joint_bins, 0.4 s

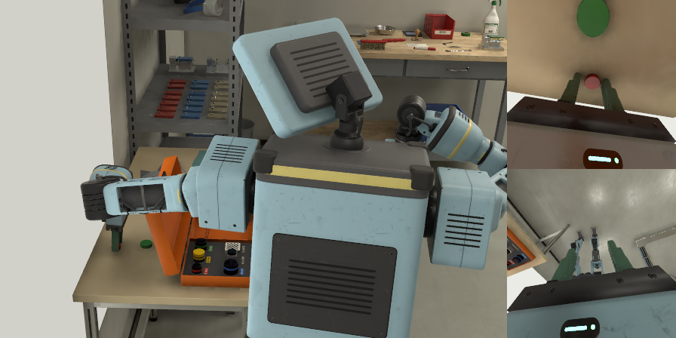R joints 90 34 -61 119 -84 115 -96, 354 -141 298, 0 0 -100, 1 -100 0, 58. L joints 19 76 -24 74 -105 73 -88, 329 670 16, -2 8 -100, -98 -19 1, 39. Torso joints 513. Base. Camera -1269 -52 1052, 89 17 -41, 20 -98 3

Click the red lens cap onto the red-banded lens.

128 128 128 128 128 128 128 135 126 129 128 128 130 126 127 75 128 128 128 128
